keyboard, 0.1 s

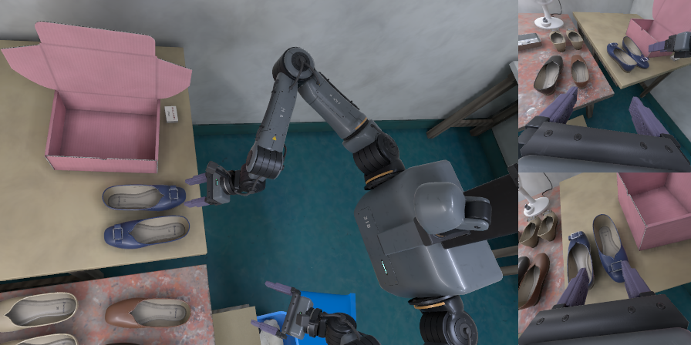R 70 1034 338, -74 67 -6, -3 6 100, 60. L 280 988 30, -78 54 31, 37 0 93, 94. Base. Camera 1173, 24 90 37, 97 -26 0

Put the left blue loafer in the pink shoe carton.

R> a12 f9 s7 k2 q2 l2 x21
